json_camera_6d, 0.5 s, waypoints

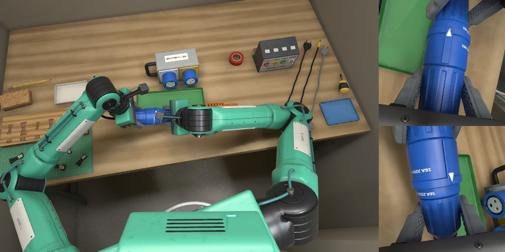R -78 -38 924, -50 -10 86, -6 -99 -15, 46. L -170 -29 889, 28 27 92, 18 93 -33, 52. Camera 1740, 0 -39 -92
{"right": {"position": [-0.078, -0.038, 0.924], "rotation": [-0.861, 0.124, -0.493, -0.059, -0.988, -0.145], "gripper": 0.046}, "left": {"position": [-0.170, -0.029, 0.889], "rotation": [0.942, -0.256, -0.215, 0.177, 0.927, -0.330], "gripper": 0.052}}

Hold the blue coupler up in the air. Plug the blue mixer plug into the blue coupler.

{"right": {"position": [-0.031, -0.098, 0.974], "rotation": [-0.930, 0.164, -0.329, -0.163, -0.986, -0.031], "gripper": 0.035}, "left": {"position": [-0.125, -0.083, 0.957], "rotation": [0.855, -0.365, -0.368, 0.175, 0.872, -0.458], "gripper": 0.042}}
